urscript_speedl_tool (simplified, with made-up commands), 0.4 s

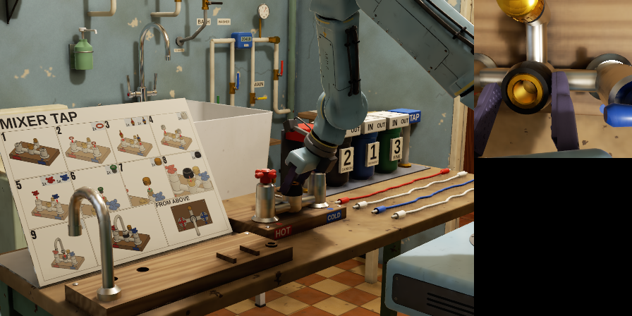R 132 337 1366, -40 87 29, 59 0 81, 48. Base. Camera 399, 0 20 98, 100 0 0

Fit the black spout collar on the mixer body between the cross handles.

speedl(in_tool([0.005, 0.002, -0.010, 0.00, 0.00, 0.00]), a=5)
rq_move(45)
set_base([0.000, 0.000, 0.000])
